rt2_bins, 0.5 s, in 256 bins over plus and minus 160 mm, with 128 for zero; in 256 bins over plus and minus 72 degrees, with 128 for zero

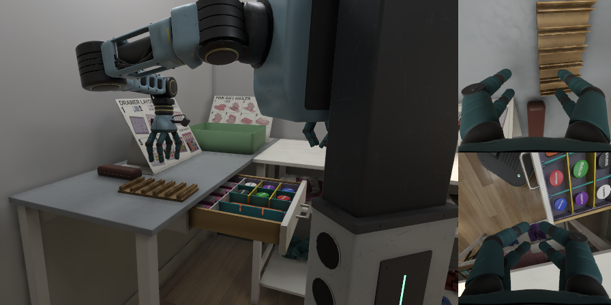R 342 -194 219, -1 0 -100, 84 54 -1, 13, tips 18 -15 131, 19 15 131, -19 15 131, -19 -15 131. L 474 296 168, -12 3 -99, -75 66 11, 69, tips 19 43 131, 19 -43 131, -19 -42 131, -19 43 131. Base. Camera -451 392 384, 92 -32 -21, -32 -95 2

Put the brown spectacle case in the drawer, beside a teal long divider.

0 128 128 128 128 128 128 223 128 128 128 128 128 128 128 128 128 128 128 128 175 199 137 125 119 129 96 128 128 128 128 128 128 128 128 128 128 128 128 128 128 128
